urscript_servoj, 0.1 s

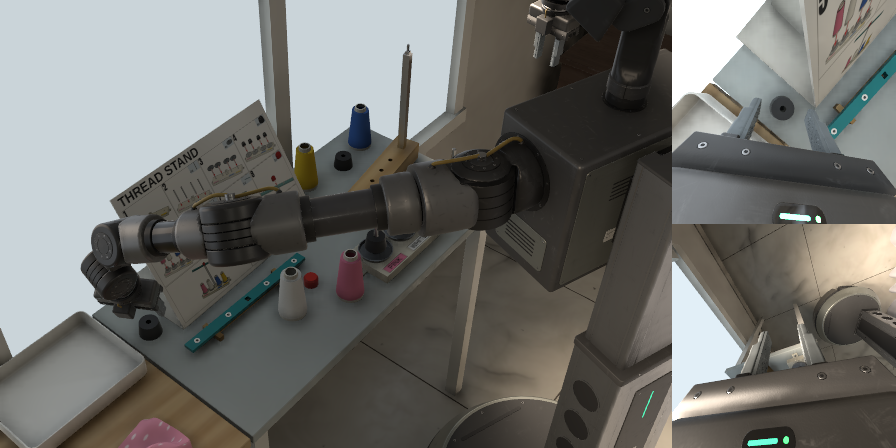R joints 119 37 -127 96 -70 21 -135, 549 -340 254, 0 0 -100, -99 -17 0, 38. L joints 84 72 -120 47 -43 43 -139, 460 721 76, 32 -28 -90, -65 -76 0, 62. Torso joints 733. Camera -676 965 1309, 63 -38 -68, -51 -86 0
servoj([2.0847, 0.6537, -2.2090, 1.6800, -1.2200, 0.3636, -2.3523]) # right
rq_move(166) # right
servoj([1.4604, 1.2530, -2.0998, 0.8160, -0.7512, 0.7493, -2.4280]) # left
rq_move(112) # left
set_torso([0.733])

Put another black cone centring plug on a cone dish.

servoj([1.4421, 1.2466, -2.0944, 0.8082, -0.7357, 0.7533, -2.4198]) # left
